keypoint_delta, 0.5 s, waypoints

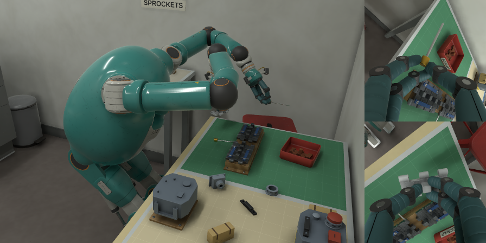R 171 562 1250, 14 98 11, 78 -18 59, 5, tips 0 -12 145, 12 12 146, -12 8 146. L 373 553 1304, 49 71 -51, 16 -65 -75, 0, tips 0 8 145, 12 -13 146, -12 2 144. Base. Camera 675, 1 45 89, 100 -2 0

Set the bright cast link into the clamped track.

R500498500504500503496502497t500507497i500492497m500497499 L500500500t500489495i500516493m500504498 B484500500
